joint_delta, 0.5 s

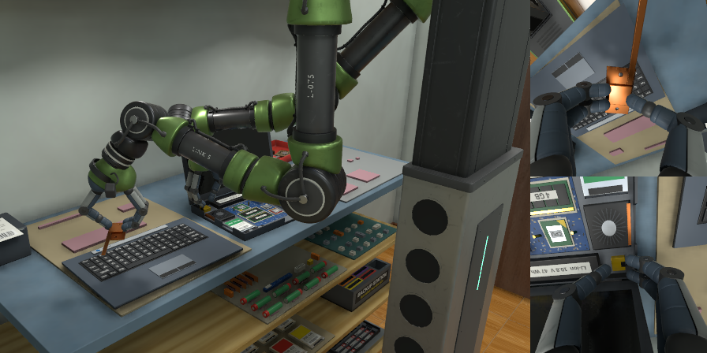R joints -36 34 49 -31 -108 -53, 542 46 893, 0 0 -100, 7 100 0, 20, tips 0 -19 145, 12 18 147, -12 18 147. L joints 21 -10 119 -19 -74 -152, 415 391 971, 0 1 -100, 64 77 0, 19, tips 0 18 128, 12 -18 131, -12 -18 131. Torso joints 748. Base. Camera -419 865 1441, 63 -69 -36, -74 -68 2

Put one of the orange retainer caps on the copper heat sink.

R515383726549494563550t500475500i500526500m500525500 L371476505471504554485t500493497i500505497m500505498 B500500500
